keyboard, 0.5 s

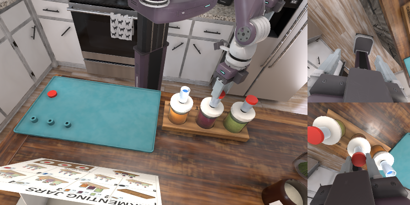R 270 429 429, 0 100 -1, -83 0 -55, 38. L 494 341 766, 0 100 0, -77 0 -63, 94. Base. Camera 641, 6 76 64, 100 -8 0

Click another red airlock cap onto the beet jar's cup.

R> w2 x9
